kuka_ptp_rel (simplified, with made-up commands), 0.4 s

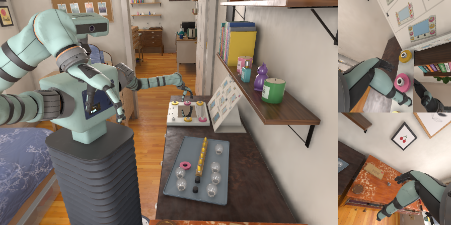R joints 98 89 -49 100 131 -116 75, 453 -329 494, 0 0 -100, 100 0 0, 81, tips 13 -10 103, 18 89 104, 3 90 105. L joints -31 51 47 85 61 -73 53, 161 769 71, 0 1 -100, -37 -93 -1, 81, tips 13 8 104, 18 -88 105, 3 -87 106. Torso joints 300. Base. Camera 810 -661 713, -44 79 -43, 88 48 -2

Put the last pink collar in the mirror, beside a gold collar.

R: PTP_REL {A1 0.17, A2 -0.11, A3 -0.05, A4 -0.06, A5 0.06, A6 -0.17, A7 0.14}
L: PTP_REL {A1 -3.63, A2 -3.57, A3 -2.14, A4 20.44, A5 2.89, A6 -5.55, A7 2.59}
